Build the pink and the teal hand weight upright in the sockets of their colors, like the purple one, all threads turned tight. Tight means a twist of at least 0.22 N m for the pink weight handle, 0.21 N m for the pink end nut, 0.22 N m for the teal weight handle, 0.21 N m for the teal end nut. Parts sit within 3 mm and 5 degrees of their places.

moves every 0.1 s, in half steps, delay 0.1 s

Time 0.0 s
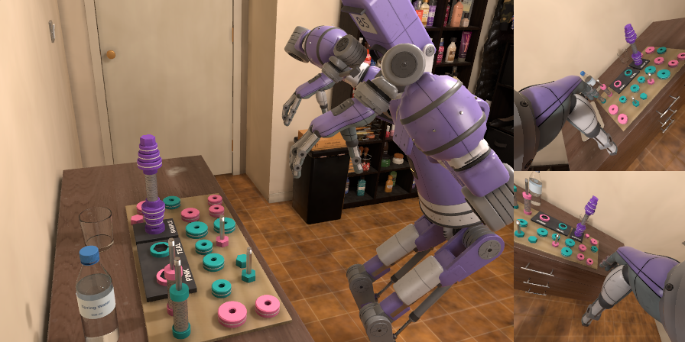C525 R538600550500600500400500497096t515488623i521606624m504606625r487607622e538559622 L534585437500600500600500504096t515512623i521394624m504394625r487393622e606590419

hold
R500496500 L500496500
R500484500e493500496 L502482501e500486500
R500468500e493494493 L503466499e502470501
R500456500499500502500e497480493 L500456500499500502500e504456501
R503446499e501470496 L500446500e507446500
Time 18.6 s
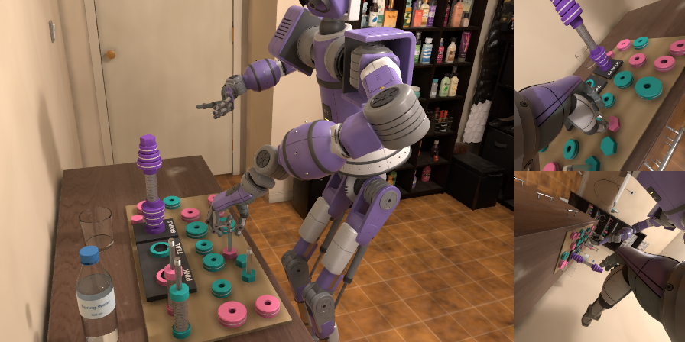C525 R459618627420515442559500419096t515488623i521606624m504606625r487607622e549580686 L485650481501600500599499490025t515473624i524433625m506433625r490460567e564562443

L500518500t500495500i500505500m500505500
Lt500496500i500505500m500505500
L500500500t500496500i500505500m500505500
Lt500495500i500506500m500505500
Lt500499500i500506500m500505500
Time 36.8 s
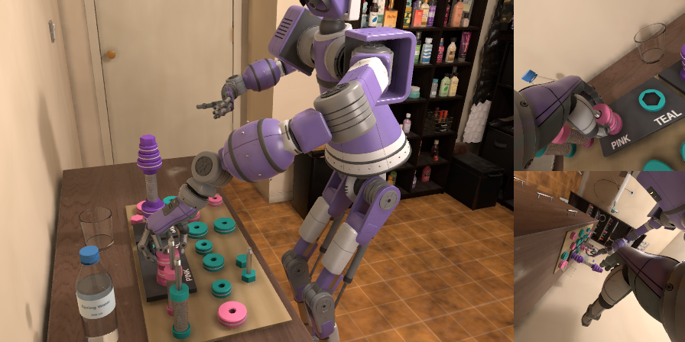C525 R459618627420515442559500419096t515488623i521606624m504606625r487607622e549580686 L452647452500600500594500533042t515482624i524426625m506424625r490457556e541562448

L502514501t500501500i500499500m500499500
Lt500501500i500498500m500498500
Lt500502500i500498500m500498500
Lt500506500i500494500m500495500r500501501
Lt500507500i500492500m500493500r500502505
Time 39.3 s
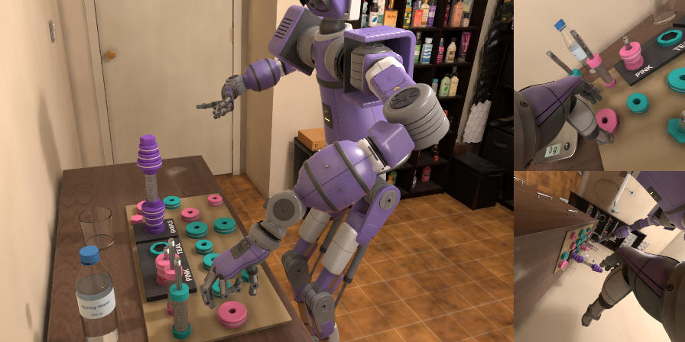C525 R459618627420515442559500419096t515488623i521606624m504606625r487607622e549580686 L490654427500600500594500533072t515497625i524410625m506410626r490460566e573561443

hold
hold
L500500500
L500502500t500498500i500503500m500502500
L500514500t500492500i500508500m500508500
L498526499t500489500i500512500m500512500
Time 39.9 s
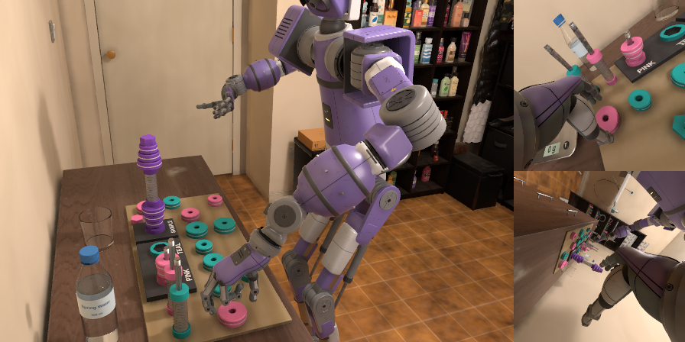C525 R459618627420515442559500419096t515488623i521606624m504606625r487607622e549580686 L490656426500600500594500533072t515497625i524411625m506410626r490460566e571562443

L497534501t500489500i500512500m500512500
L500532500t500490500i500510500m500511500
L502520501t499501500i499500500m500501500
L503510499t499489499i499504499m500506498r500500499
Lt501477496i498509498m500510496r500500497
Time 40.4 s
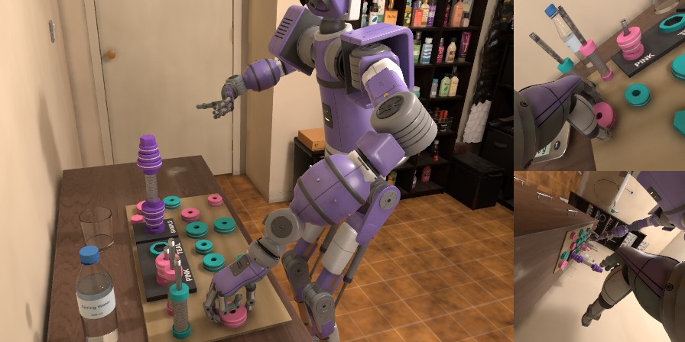C525 R459618627420515442559500419096t515488623i521606624m504606625r487607622e549580686 L489662426500600500594500533052t516489625i525423626m506421626r490460566e568565443

Lt502469493i499514497m500515495
Lt502470494r500500497
Lt502469493i499516497m500517496r500500497
L500498500
L500484507r500500497
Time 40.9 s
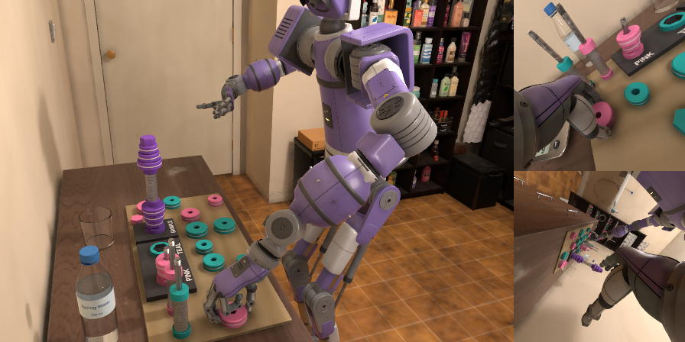C525 R459618627420515442559500419096t515488623i521606624m504606625r487607622e549580686 L490663426500600500594500533049t516487624i524424625m506422625r490460562e568566443

L495464518
L487442537r500499497
L484432557
L473426566
L463428567r500499498
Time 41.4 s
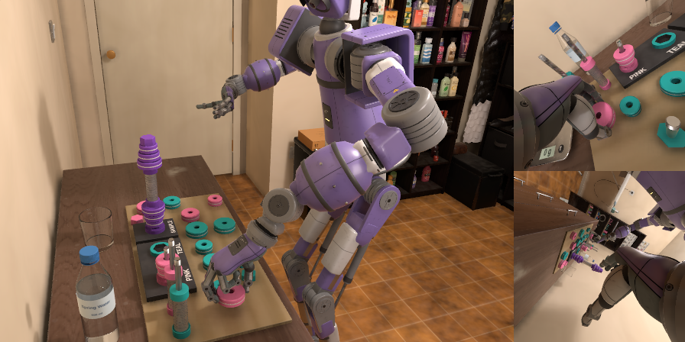C525 R459618627420515442559500419096t515488623i521606624m504606625r487607622e549580686 L488653434500600500594500533049t516487625i525424625m506422626r490459558e573562443

L451436563e472484498
L438440560
L426450549
L416462540
L408480526
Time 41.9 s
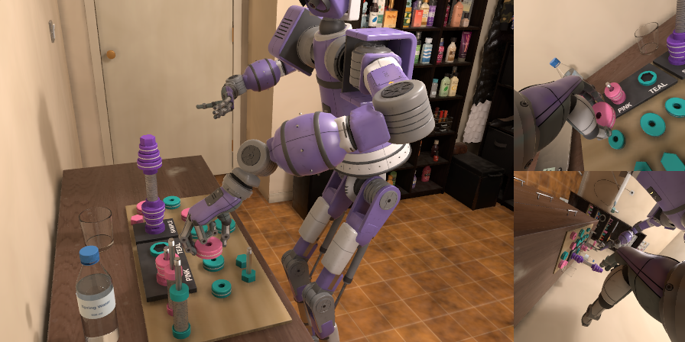C525 R459618627420515442559500419096t515488623i521606624m504606625r487607622e549580686 L473636450500600500594500533049t516487625i525424625m506422626r490458556e565559443

L408496511e411498518
L431508499e430500518
L455510496
L481508497
L495504497
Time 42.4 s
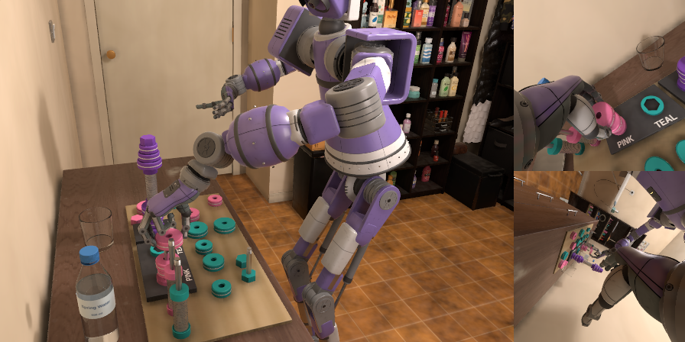C525 R459618627420515442559500419096t515488623i521606624m504606625r487607622e549580686 L453635453500600500594500533049t516487625i525424625m506422626r490458556e545559447

hold
hold
hold
L501502498
L501510498
L500516500
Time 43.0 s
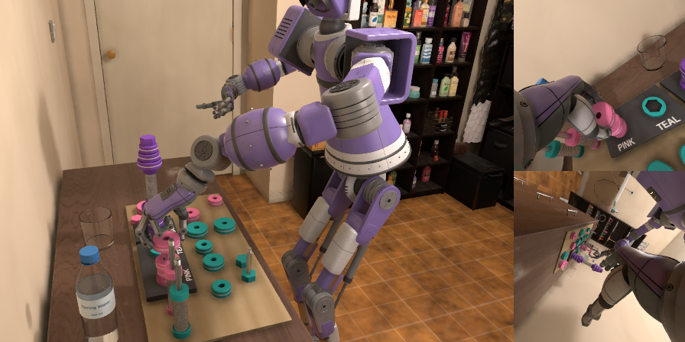C525 R459618627420515442559500419096t515488623i521606624m504606625r487607622e549580686 L452636452500600500594500533049t516487625i525424625m506422626r490458556e544560447

L500524500
L500532500t502476496i498511499m500513497r500499500
L502530501t500492499i499504499m500504499
L500518500t500501500i500499500m500499500r500501500
L500508500t500501500m500499500r500501500
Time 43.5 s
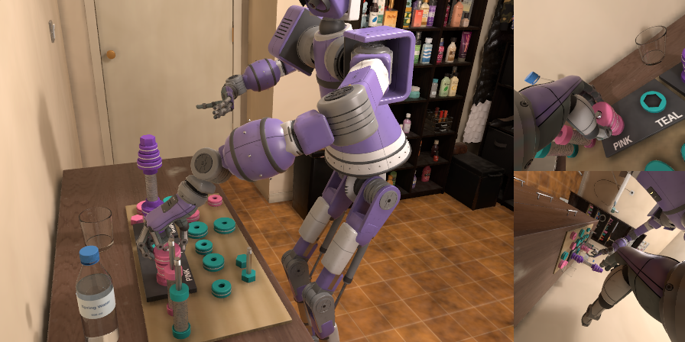C525 R459618627420515442559500419096t515488623i521606624m504606625r487607622e549580686 L452644452500600500594500533050t516487625i525424625m506422626r490457556e543563448

Lt500501500i500498500m500498500
Lt500501500i500498500m500498500
Lt500504500i500494500m500495500r500500502
Lt500507500i500490500m500492500r500501505
Lt499505500i499492500r500501505
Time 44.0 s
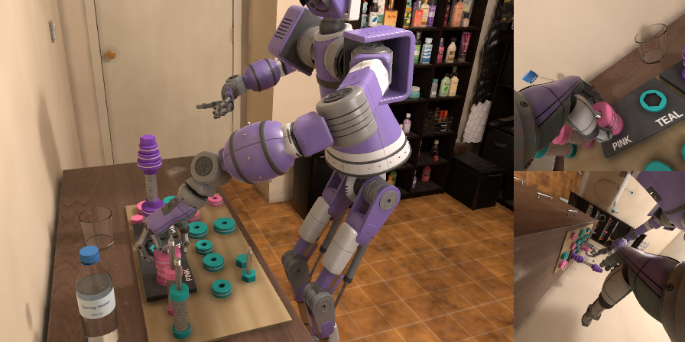C525 R459618627420515442559500419096t515488623i521606624m504606625r487607622e549580686 L452645452500600500594500533060t516492625i525418625m506417626r490458557e542564448

Lr500501506
L500496500t500497500i499504500m500504500r500501506
L500480500t500492500i500505500
L501460498t500496500i500505500m500505500
L506440484t500496500i500505500m500505500e518468491
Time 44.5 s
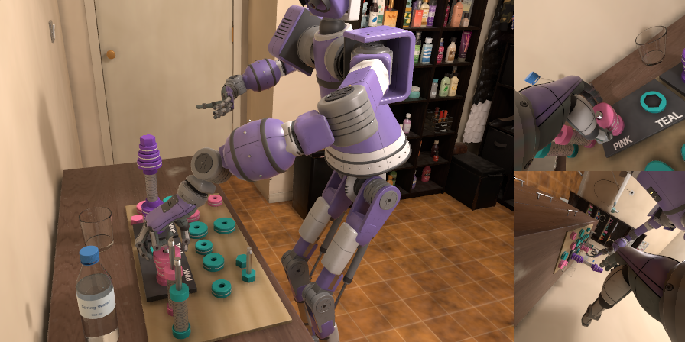C525 R459618627420515442559500419096t515488623i521606624m504606625r487607622e549580686 L452643452500600500594500533062t515492625i524416625m506415626r490460565e543563448

L512432467t500497500e527464489
L518432447
L521438437t500500499m500501499
L523438433t500494500i500504500m500505499r500500499
L521442440t500499500i500501500m500501500r500499500
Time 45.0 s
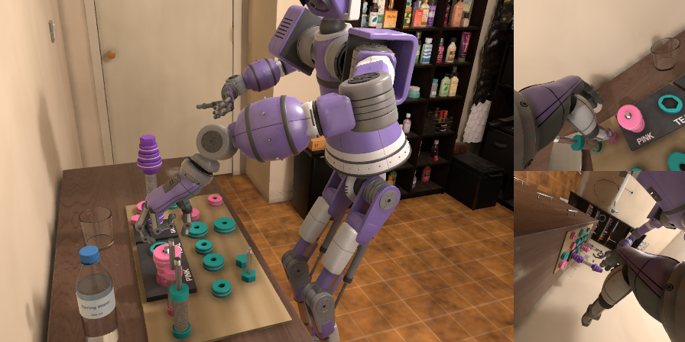C525 R459618627420515442559500419096t515488623i521606624m504606625r487607622e549580686 L456624440500600500594500533052t515488624i524421625m506420625r490460566e551556445

L517456453t500499500i500499500
L511474469i500498500r500500501
L505484482
hold
hold
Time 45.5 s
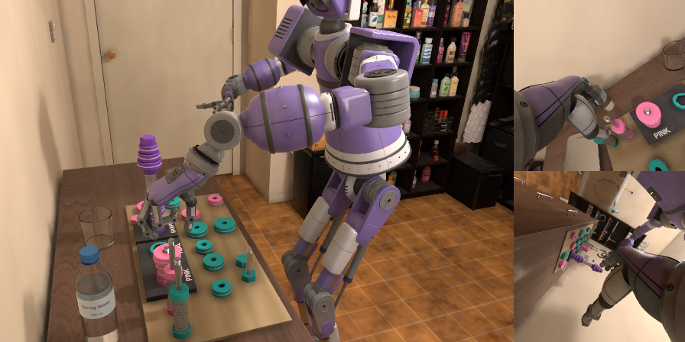C525 R459618627420515442559500419096t515488623i521606624m504606625r487607622e549580686 L460616431500600500594500533050t515486624i524421625m506421626r490460566e556553444

hold
L499516502
L499534502
L499552502
L500568500e486514503
L500578500
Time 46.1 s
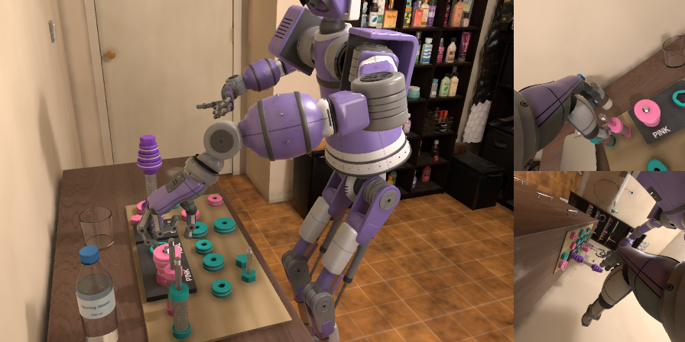C525 R459618627420515442559500419096t515488623i521606624m504606625r487607622e549580686 L460622431500600500594500533050t515486624i524421625m506421626r490460566e555555444

L500574500t500497500i500503500m500503500
L501556498t500491500i500508500m500509500
L500542500t500488500i500512500m500512500
L500522500t500489500i500512500m500513500
Lt500490500i500511500m500506500
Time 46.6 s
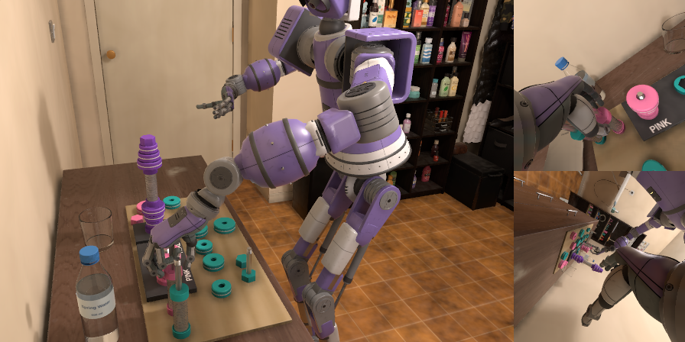C525 R459618627420515442559500419096t515488623i521606624m504606625r487607622e549580686 L460639431500600500594500533035t515478624i524428625m506429626r490460566e551561445

Lt500495499i499501499m500503498r500500499
Lt502480494i498506497m500509495r500500497
Lt503468487i498513494m500516492
Lt503466486i498516494m500518492r500500497
Lt503466486i498518494m499520492r500500497
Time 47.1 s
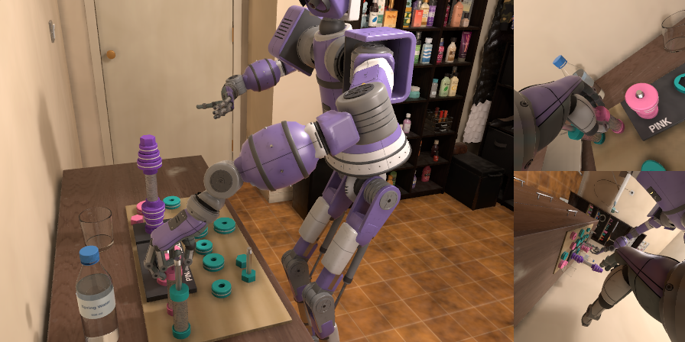C525 R459618627420515442559500419096t515488623i521606624m504606625r487607622e549580686 L460640431500600500594500533028t516475624i524433625m506431625r490460564e551561445

Li497517495r500500497
L500496500r500500497
L498478499500496500500r500499497
L498454499500490500500
L498434503500478500500r500499497
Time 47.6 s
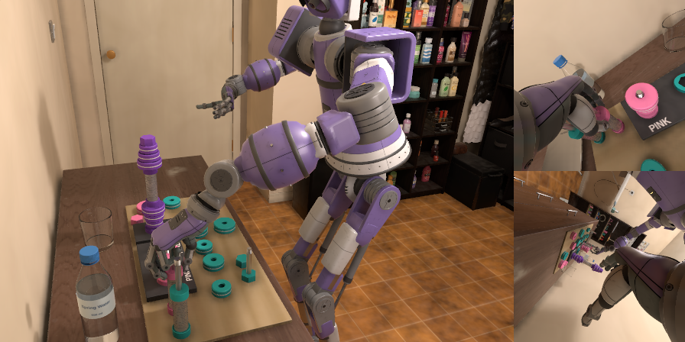C525 R459618627420515442559500419096t515488623i521606624m504606625r487607622e549580686 L460640431500600500594500533027t516474624i523433625m505432625r490460560e551561445

L498428506500468500500e507470497
L495432511500466500500e500470500
L494438516500464500500r500499499
L492446523500464500500
L490450529500464500500
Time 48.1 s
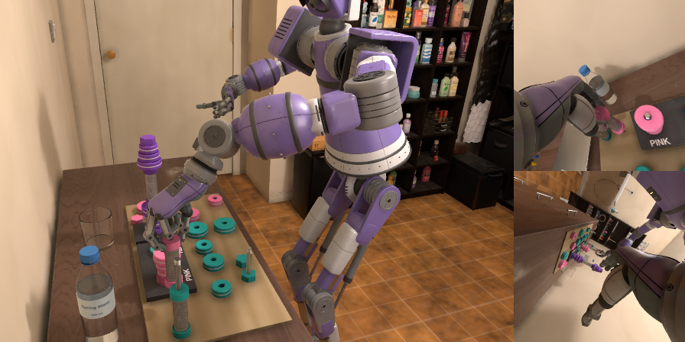C525 R459618627420515442559500419096t515488623i521606624m504606625r487607622e549580686 L459622433500600500581500558027t516474624i523433625m505432625r490458556e553554445

L487456537500466500500
L486466543498464499500
L482476553499464497500
L481488557501466498500e444486523
L484502552500470500500e446492524
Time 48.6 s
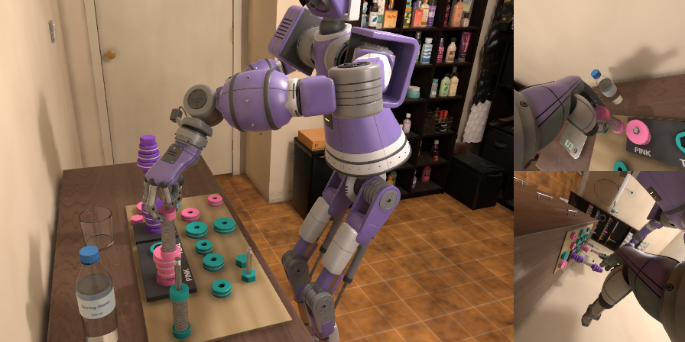C525 R459618627420515442559500419096t515488623i521606624m504606625r487607622e549580686 L455612443500600500557500582027t516474624i523433625m505432625r490457556e543550448

L488510540500478500500e458500520
L493510522500488500500e475502512
L497502508
Lt502466487r500499500
hold
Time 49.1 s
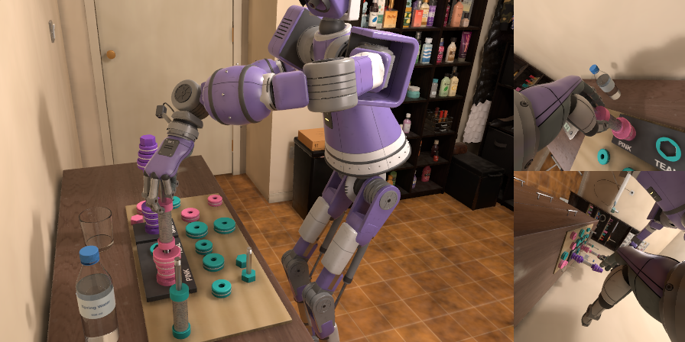C525 R459618627420515442559500419096t515488623i521606624m504606625r487607622e549580686 L453614452500600500542500591027t516474624i523433625m505432625r490457556e534550452

hold
L498498499
hold
L498500499
L499502502
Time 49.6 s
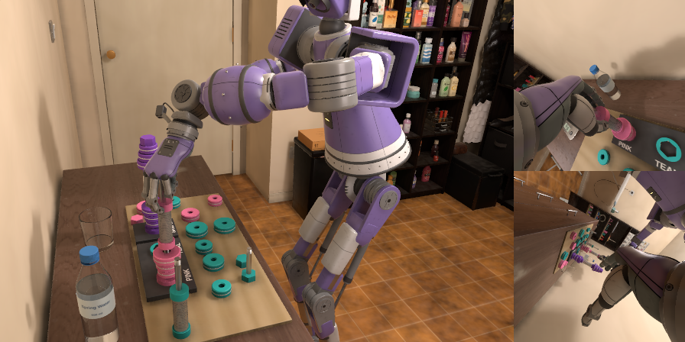C525 R459618627420515442559500419096t515488623i521606624m504606625r487607622e549580686 L452614452500600500542500591027t515474624i523433625m505432625r490457556e534550452

L499506502
L500508500
hold
hold
hold
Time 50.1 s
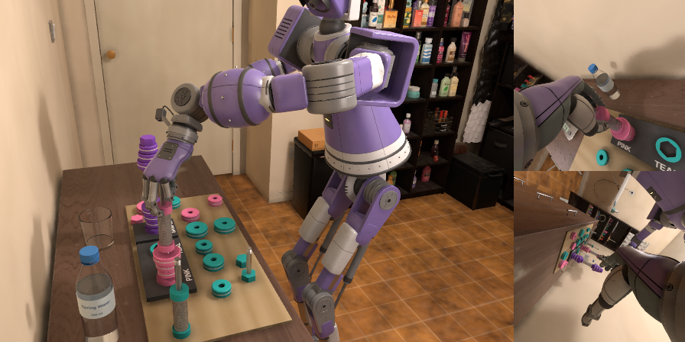C525 R459618627420515442559500419096t515488623i521606624m504606625r487607622e549580686 L452615452500600500542500591027t515474624i523433625m505432625r490457556e534550452

hold
L502498501500516500500t501469488i499516495m501518493
L503498499500534500500t500474491i499513496m501515494
L501498498501560498500t499477493i499511497m500513495
L500498500501582498500t499480494i498509498m499512496e557500476
L502498501502594501500t500482495i498508498
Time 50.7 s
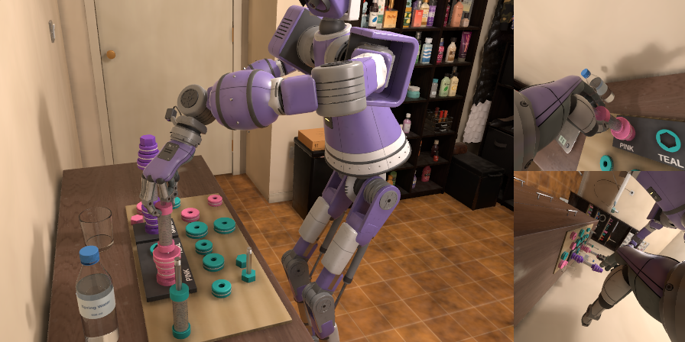C525 R459618627420515442559500419096t515488623i521606624m504606625r487607622e549580686 L452615452501600500563500577028t515475624i524433625m506432625r490457556e539551449

L503498499502592501500t500483495i498507498m500511496
L501498498502586501500t500484496
L498498499501578503500m500510497e512504496
L499498497501574503500t500485496i499506499
L501498498500572500500m500509497
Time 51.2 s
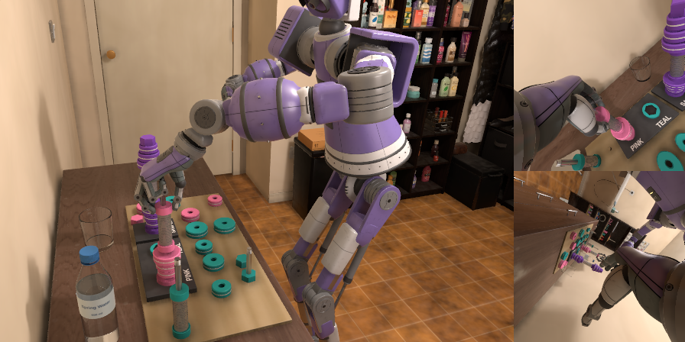C525 R459618627420515442559500419096t515488623i521606624m504606625r487607622e549580686 L452615452501600500599499514029t514476624i523433625m506432625r490457556e549552445

L500498500500574500500e477538506
L498498499500580500500
L500498500501588498500
L499498502501590498500
L499498502500588500500t499486497
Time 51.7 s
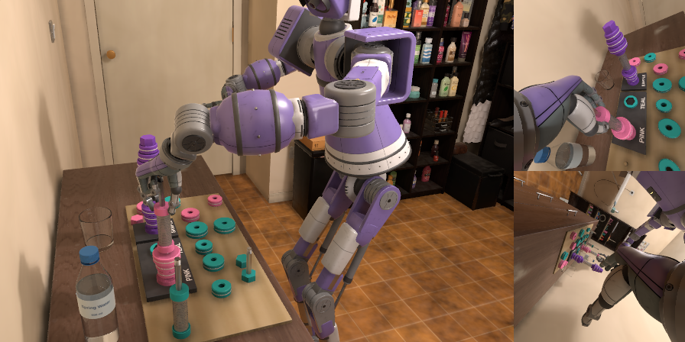C525 R459618627420515442559500419096t515488623i521606624m504606625r487607622e549580686 L453615452501600499579499438029t515476624i523433626m506432626r490457556e541560448

L499500502500558500500t500493499i500503500m500504499
L501500503500508500500t500501500i500499500m500499500
L503500499498460499500
L502502497498420499500t500501500i500498500m500498500
L501500498500406500500t500501500i500498500m500498500e587482459
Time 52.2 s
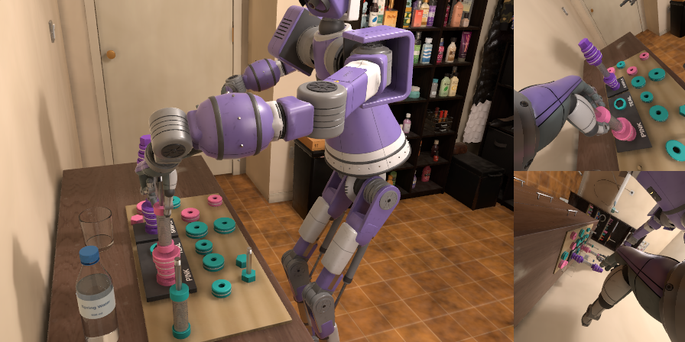C525 R459618627420515442559500419096t515488623i521606624m504606625r487607622e549580686 L452615452500600500559500419032t515478624i524432626m506431626r490457556e533562452

L502500501502408501500t500503500i500497500m500497500
L501500503500416500500t500507500i499491500m500493500r500502504
L501502503500420500500t500505500i500493500r500501505
L499500502502422501500r500501505
L500500500502420501500m500499499r500501505
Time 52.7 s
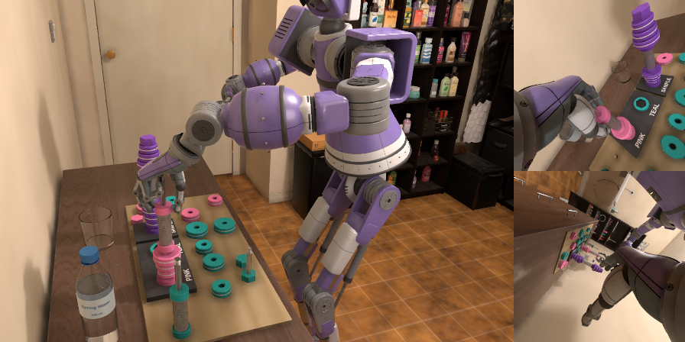C525 R459618627420515442559500419096t515488623i521606624m504606625r487607622e549580686 L453616452501600499599499487045t515483624i523423626m506424626r490458559e549557445

L500500500500418500500r500501505
L497498501500412500500r500501504
L497498501499402502500
L498500499498398499500e433496525
L499500497498394499500
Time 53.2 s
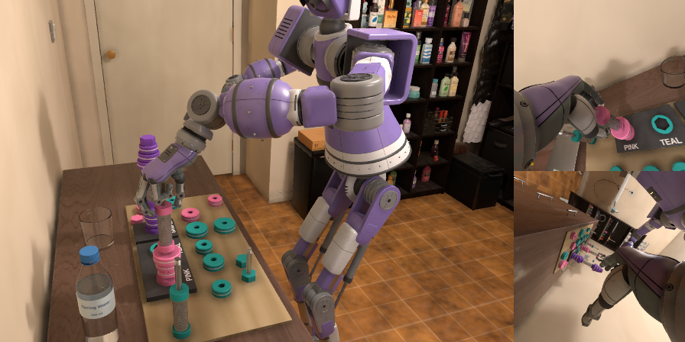C525 R459618627420515442559500419096t515488623i521606624m504606625r487607622e549580686 L453615452500600501578500563047t515484624i524422626m506423625r490459566e544556447

L499498497498392499500
L500500500498390499500e412506552
L499502502499392497500t500498500i500503499m500501500
L499500502499394497500t500492500i500508499m500507500
L501502503501394498500t500488500i500513500m500512500
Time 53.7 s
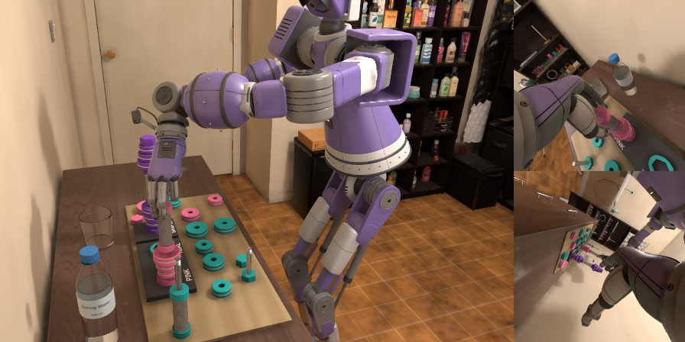C525 R459618627420515442559500419096t515488623i521606624m504606625r487607622e549580686 L452615452499600500499500600047t515484624i524422626m506423625r490459566e523557459

Lt500488500i500511500m500512500
L502502501498502499500t500489500i500507500e499494502
L503502499500554500500t502496499i499500499m500501499e536484464
L500502500501588498500t501490497i499502499m500503498r500500497
L502502501501604498500t501486495i499505498m500506497
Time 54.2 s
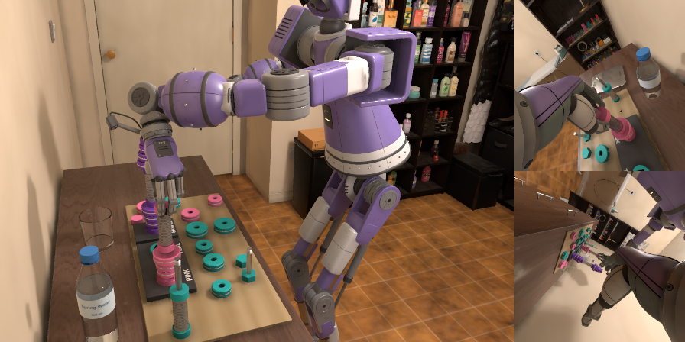C525 R459618627420515442559500419096t515488623i521606624m504606625r487607622e549580686 L452615452500600500460500592030t515476626i524432626m506431626r490459566e516558464

L500502500500608500500i499506498r500500497e584486438
L500502500502608501500t499485496i499509498m500509497r500500497
L502500501502608501500
L500500500502608501500r500500497e582496463
L500500500502604501500
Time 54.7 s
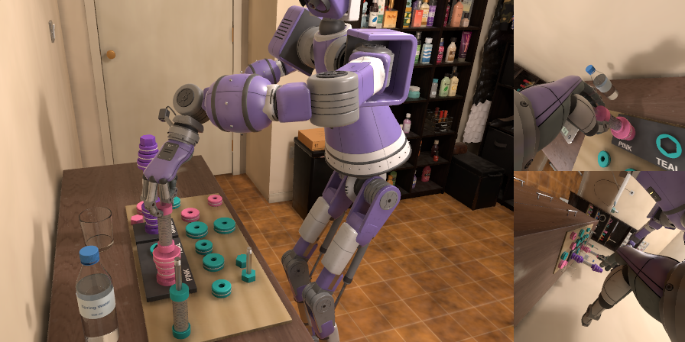C525 R459618627420515442559500419096t515488623i521606624m504606625r487607622e549580686 L452616452501600500547500588029t516475624i524432625m506431625r490459561e538556449

L500500500502598501500m500508498r500499497
L501500498502590501500e534496489
L501500498502582501500
L499500497502578501500r500499498
L499500497500576500500
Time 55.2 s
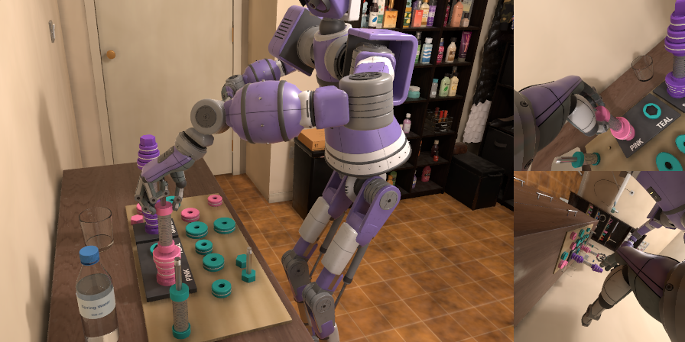C525 R459618627420515442559500419096t515488623i521606624m504606625r487607622e549580686 L453616452501600500599500517029t515475624i524433625m506431625r490458558e550555445

L498500499500580500500
L498500499500586500500e456534516
L498500499500592500500
L498500499500592500500
L497500501500592500500
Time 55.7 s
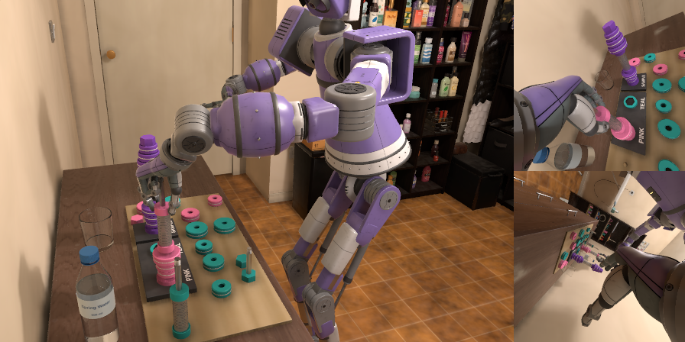C525 R459618627420515442559500419096t515488623i521606624m504606625r487607622e549580686 L453616452500600500579500438029t515475624i524433625m506431625r490458556e541562448

L499500502500564500500
L501500503
L503500499498506499500
hold
hold
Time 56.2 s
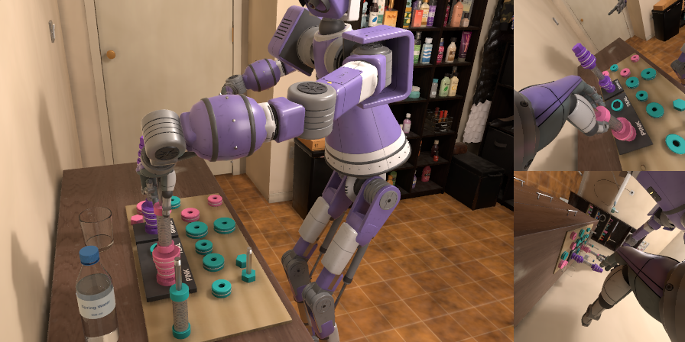C525 R459618627420515442559500419096t515488623i521606624m504606625r487607622e549580686 L453616452500600500543500410029t515475624i524433625m506431626r490458556e526563456

L497500501498486499500t500489498i499505499m500506498r500499500
L499500502500468500500t500496499i500502499m500502499r500499500
L501500498500438500500t501500500i500499500m500499500r500501500
L501500498500410500500t501501500i500498500m500499500r500501500e594486452
L502500501500404500500t501501500i500498500m500498500
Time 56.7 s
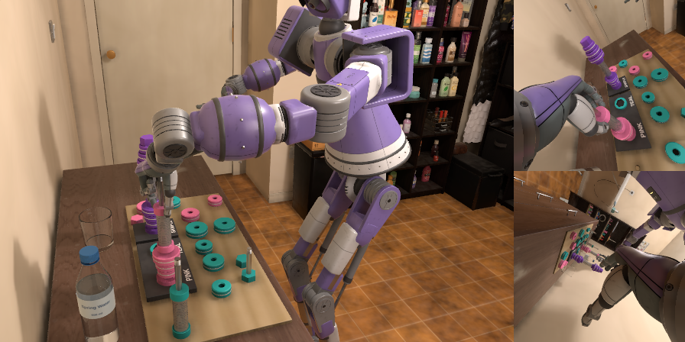C525 R459618627420515442559500419096t515488623i521606624m504606625r487607622e549580686 L452616452500600499563499423031t514477624i525432625m506431626r490457556e535564451

L502500501502412501500t501502500i500498500m500497500
L499500502502418501500t501505500i500494500m500494500r500500502
L499500502502420501500t500506500i499493500m500494500r500501505
L502500501500420500500r500502506
L500500500500416500500r500502506
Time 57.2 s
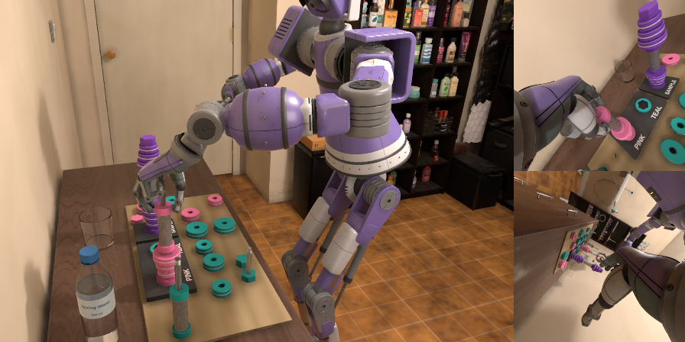C525 R459618627420515442559500419096t515488623i521606624m504606625r487607622e549580686 L452616452501600500599499487040t515480624i525427625m506426626r490458557e550558445

L498498499500410500500r500501505
L498500499500404500500
L498502499500398500500
L498502499498394499500r500500501e424500531
L498500499498390499500
